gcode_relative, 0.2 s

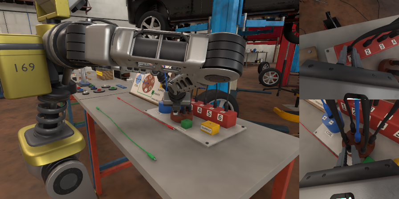R 474 -148 82, 54 47 -70, 66 -75 0, 14. L 670 -15 95, 56 -44 -70, -62 -78 0, 14. Base. Camera -126 -638 355, 64 72 -28, 75 -67 -1

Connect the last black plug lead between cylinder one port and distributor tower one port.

T1 G91 G1 X0.4 Y0.2 Z0.1 A0.1 B0.5 C0.0 S23.7
T2 G91 G1 X0.4 Y-0.2 Z-0.1 A0.1 B-0.1 C-0.1 S28.8
